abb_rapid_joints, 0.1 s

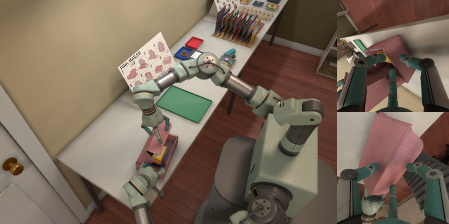R joints 115 8 -117 70 -81 105 16, 513 -36 197, -24 -1 -97, -97 -4 24, 68, tips 0 -43 146, 36 21 146, -36 21 147. L joints 55 42 -54 104 -109 82 119, 490 84 75, 3 -71 -71, -3 70 -71, 36, tips 0 26 147, 22 -13 147, -23 -13 146. Torso joints 265. Base. Camera 228 570 1105, 24 -62 -75, -93 -36 0
T_ROB_R: MoveAbsJ [114.8,7.6,-117.4,70.0,-81.1,105.4,16.2], vmax, fine, tool0;
T_ROB_R: g_MoveTo 68.1;
T_ROB_R: Set_thumb [0.0,-42.5,146.2];
T_ROB_R: Set_index [36.2,21.5,146.2];
T_ROB_R: Set_middle [-36.0,20.8,146.6];
T_ROB_L: MoveAbsJ [55.1,42.0,-53.8,104.4,-109.4,82.1,118.7], vmax, fine, tool0;
T_ROB_L: g_MoveTo 35.8;
T_ROB_L: Set_thumb [0.0,25.8,146.7];
T_ROB_L: Set_index [22.4,-12.8,146.6];
T_ROB_L: Set_middle [-22.7,-13.0,146.4];
Set_torso [264.7];
Set_base [0.0,0.0,0.0];

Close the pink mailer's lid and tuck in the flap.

T_ROB_R: MoveAbsJ [115.7,12.2,-114.9,84.5,-84.2,94.4,31.5], vmax, fine, tool0;
T_ROB_R: g_MoveTo 68.8;
T_ROB_R: Set_thumb [0.0,-42.7,146.2];
T_ROB_R: Set_index [36.3,21.4,146.2];
T_ROB_R: Set_middle [-36.3,20.6,146.4];
T_ROB_L: MoveAbsJ [54.3,42.1,-53.9,104.3,-109.6,81.5,118.3], vmax, fine, tool0;
T_ROB_L: g_MoveTo 35.7;
T_ROB_L: Set_thumb [0.0,26.0,146.8];
T_ROB_L: Set_index [22.1,-12.7,146.7];
T_ROB_L: Set_middle [-22.8,-12.3,146.5];
